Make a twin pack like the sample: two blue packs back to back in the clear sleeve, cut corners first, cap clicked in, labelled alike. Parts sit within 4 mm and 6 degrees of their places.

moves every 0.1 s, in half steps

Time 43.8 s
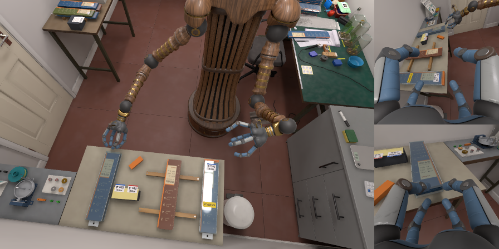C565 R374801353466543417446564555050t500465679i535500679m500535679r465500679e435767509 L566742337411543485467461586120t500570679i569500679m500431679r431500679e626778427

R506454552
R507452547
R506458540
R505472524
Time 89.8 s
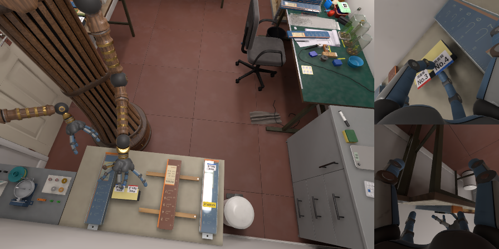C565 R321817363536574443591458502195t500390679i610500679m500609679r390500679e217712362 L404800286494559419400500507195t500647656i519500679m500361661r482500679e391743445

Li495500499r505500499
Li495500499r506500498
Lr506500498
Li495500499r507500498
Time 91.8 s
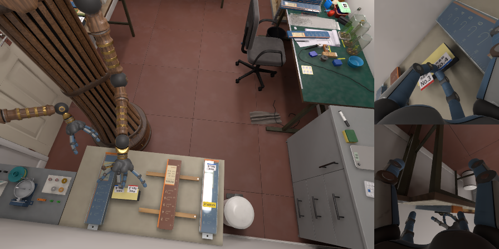C565 R321817362536574443591458503195t500390679i610500679m500609679r390500679e217712362 L404797285494559419400500507195t500647656i508500677m500361661r493500676e391742444

L498492502
L498492502
L496494503
L496494503
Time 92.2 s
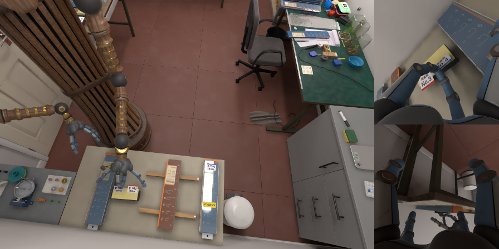C565 R321817363536574443591458503195t500390679i610500679m500609679r390500679e217712362 L403796285494559419400500507195t500647656i508500677m500361661r493500676e391742444

L494494503
L494496503
L493498503
L493498503
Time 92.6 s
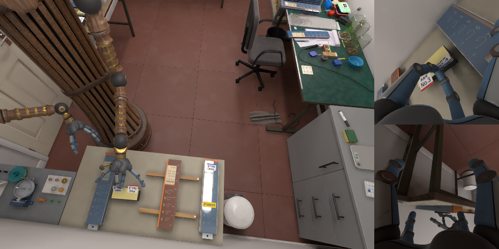C565 R321817363536574443591458503195t500390679i610500679m500609679r390500679e217712362 L402795285494559419400500507195t500647656i508500677m500361661r493500676e391742445

hold
hold
hold
L501480504t500500501i498500498m500499499r506500496
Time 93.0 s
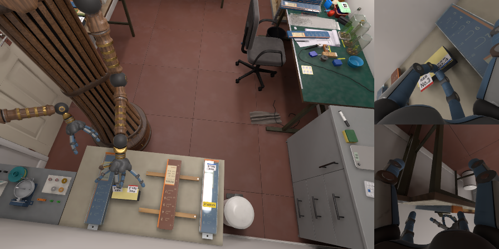C565 R321817362536574443591458503195t500390679i610500679m500609679r390500679e217712362 L401795285494559419400500507195t500647655i508500677m500361661r493500676e390742445

L499464506
L493462518502502500500t500501499i497500499r506500497
L485472536506502499500t500501499i496500498r505500497
L474482556508502498500m500499499
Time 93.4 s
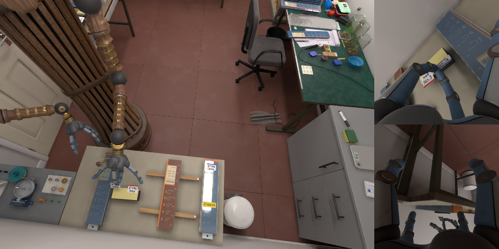C565 R321817362536574443591458503195t500390679i610500679m500609679r390500679e217712362 L399788291494561421400500508195t500649655i509500677m500362662r493500676e389744448

L463492572510504500500t500501499i497500498r503500498
L459498581510504500500
L459498583512504498500
L459498583512506498500
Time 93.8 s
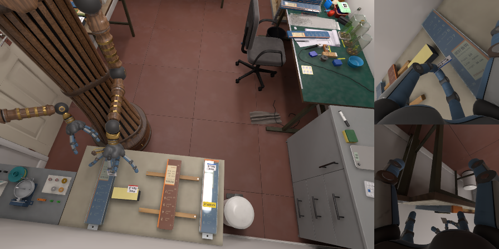C565 R321817363536574443591458503195t500390679i610500679m500609679r390500679e217712362 L390787309492568427401501511195t500649654i509500677m500362662r493500676e385747462

L459498583512506500500
L459502581512504500500
L462506577512504500500
L473518558512504500500
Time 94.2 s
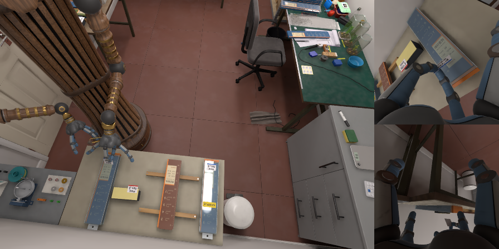C565 R321817363536574443591458503195t500390679i610500679m500609679r390500679e217712362 L382788324491573433401500514195t500649654i509500677m500362662r493500676e382748475

L483530536510504498500
L491522516506502499500
hold
hold
